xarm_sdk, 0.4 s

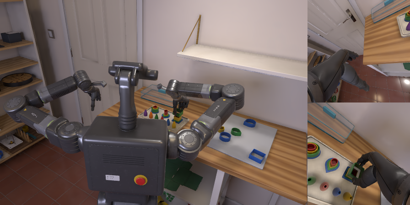R 510 -209 82, 0 0 -100, 85 -53 0, 43, tips 15 17 124, 24 75 125, 6 75 125, -10 42 56, -22 42 51. L 447 272 136, 0 0 -100, -100 0 0, 96, tips 15 12 123, 21 -106 124, 4 -106 125, -13 -107 122, -28 -104 102. Base. Camera -617 -131 758, 87 5 -49, 8 -100 2
right.set_servo_cartesian([509.7, -208.8, 82.4, -179.9, -0.1, 58.1])
right.set_gripper_position(383)
right.move_thumb(15.2, 16.8, 124.3)
right.move_index(24.0, 75.1, 125.2)
right.move_middle(6.1, 75.0, 125.3)
right.move_ring(-10.1, 42.1, 56.1)
right.move_little(-21.9, 41.7, 50.7)
left.set_servo_cartesian([447.1, 271.5, 135.5, -180.0, 0.0, -90.0])
left.set_gripper_position(850)
left.move_thumb(15.1, 12.0, 123.1)
left.move_index(21.1, -105.7, 124.2)
left.move_middle(4.0, -106.2, 125.3)
left.move_ring(-12.5, -106.9, 121.5)
left.move_little(-28.1, -104.4, 102.2)
base.move(0.0, 0.0, 0.0)

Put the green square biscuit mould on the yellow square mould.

right.set_servo_cartesian([509.4, -209.0, 59.3, -179.8, -0.1, 58.6])
right.set_gripper_position(255)
right.move_thumb(16.0, 30.8, 122.2)
right.move_index(23.4, 68.1, 124.2)
right.move_middle(5.9, 67.9, 123.9)
right.move_ring(-10.2, 42.3, 55.9)
right.move_little(-21.4, 41.2, 51.5)
left.set_servo_cartesian([446.9, 271.6, 135.6, -179.9, 0.0, -90.0])
base.move(-0.1, 0.0, 0.0)
